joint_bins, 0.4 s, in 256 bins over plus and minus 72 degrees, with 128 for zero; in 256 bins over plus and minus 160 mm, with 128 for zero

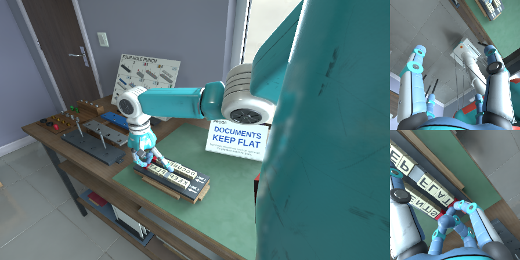R joints 27 30 -21 63 37 -82 11, 477 -378 67, 1 0 -100, 100 -1 1, 73, tips 0 -104 100, 6 0 123, 0 -17 79, -6 0 123. L joints 103 16 -68 89 -78 95 4, 346 -66 478, 0 0 -100, 0 -100 0, 126, tips 0 73 123, 73 0 123, 0 -73 123, -73 0 123. Torso joints 650. Base. Head -60 32. Camera 119 -77 467, 42 -73 -53, -87 -50 0

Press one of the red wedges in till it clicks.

128 128 128 126 128 129 127 147 128 128 128 129 128 128 128 128 128 129 128 128 128 128 128 128 128 128 128 255 128 128 128 128 128 128 128 128 128 128 128 128 128 128 128 128 128 128
